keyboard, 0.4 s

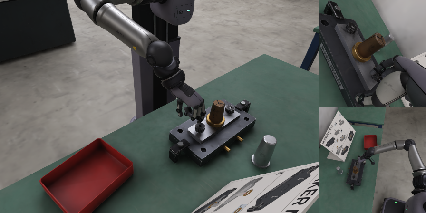R 90 443 490, 0 100 -1, 85 -1 -53, 30, tips 13 10 104, 13 68 105, 6 36 62, -8 34 55. Base. Camera 515, 0 64 77, 100 -1 0

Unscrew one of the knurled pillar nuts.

> a2 r1 s22 index -1 5 0
